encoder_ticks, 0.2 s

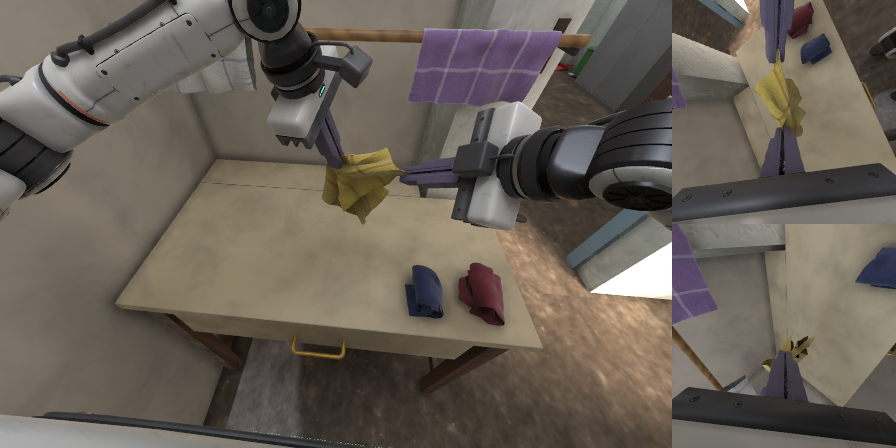R joints 62 49 -50 133 55 -73 -17, 491 -81 1098, 64 48 -60, -74 17 -65, 2. L joints 89 27 -69 97 77 -91 -39, 537 46 1092, 35 -23 -91, -88 25 -40, 3. Torso joints 392. Base. Head 6 49. Camera 148 8 1358, 66 7 -75, 10 -100 0
2754,2605,1478,3560,2679,1218,1857,2,3065,2351,1262,3154,2927,1018,1600,3,392,0,0,2048,2113,2602

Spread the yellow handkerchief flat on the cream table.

2792,2590,1471,3553,2692,1173,1844,0,3060,2358,1266,3159,2927,1023,1600,5,392,0,0,2048,2113,2602
